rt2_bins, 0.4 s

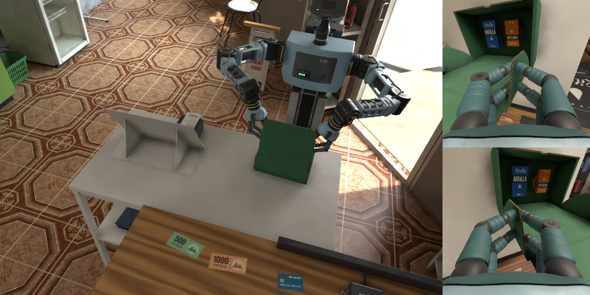R 550 -135 1044, 5 35 -94, -3 94 35, 0, tips 19 -5 130, 19 8 131, -19 8 131, -19 -5 130. L 554 96 1047, 4 -35 -94, 8 93 -35, 0, tips 19 5 129, 19 -9 130, -19 -8 130, -19 6 129. Base. Camera 1683 69 2022, -69 -24 -68, -34 94 2

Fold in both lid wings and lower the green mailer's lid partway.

0 107 130 117 131 82 120 255 128 128 129 128 128 128 128 128 128 128 128 128 108 127 117 122 84 139 254 128 128 128 128 128 127 128 128 128 128 129 129 128 128 128
